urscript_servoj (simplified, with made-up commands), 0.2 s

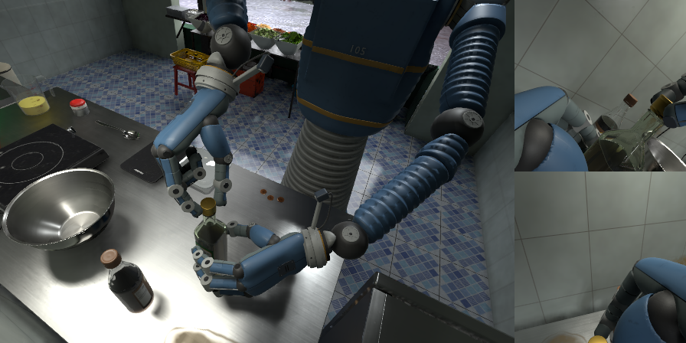R joints 120 14 34 84 -112 -28 134, 918 -103 293, 26 45 -85, 86 -51 -1, 10, tips 27 48 197, 29 100 199, 11 69 104, -19 67 92. L joints 63 10 101 36 -20 -27 -22, 920 -93 144, -6 -94 -34, -100 7 -1, 55, tips 26 -36 197, 36 -117 200, 7 -118 199, -22 -116 194. Torso joints 462. Camera 1167 117 708, -64 -30 -71, -48 88 7
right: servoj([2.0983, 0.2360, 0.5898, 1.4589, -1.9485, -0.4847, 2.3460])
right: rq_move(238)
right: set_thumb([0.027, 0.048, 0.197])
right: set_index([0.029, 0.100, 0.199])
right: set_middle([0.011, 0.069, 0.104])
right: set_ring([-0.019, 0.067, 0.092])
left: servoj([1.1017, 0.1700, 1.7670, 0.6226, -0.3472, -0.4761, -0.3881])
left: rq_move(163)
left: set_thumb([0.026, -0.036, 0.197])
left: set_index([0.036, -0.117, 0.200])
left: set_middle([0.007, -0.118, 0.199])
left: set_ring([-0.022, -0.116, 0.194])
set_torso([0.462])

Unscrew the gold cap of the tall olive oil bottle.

right: servoj([2.0883, 0.2756, 0.5557, 1.4047, -1.7557, -0.2710, 1.9767])
right: rq_move(255)
right: set_thumb([0.028, 0.066, 0.192])
right: set_index([0.031, 0.081, 0.194])
right: set_middle([0.011, 0.071, 0.102])
right: set_ring([-0.019, 0.068, 0.091])
left: servoj([1.1045, 0.1684, 1.7633, 0.6183, -0.3480, -0.4792, -0.3841])
left: rq_move(188)
left: set_thumb([0.028, -0.071, 0.188])
left: set_index([0.036, -0.095, 0.195])
left: set_middle([0.007, -0.108, 0.197])
left: set_ring([-0.022, -0.113, 0.193])
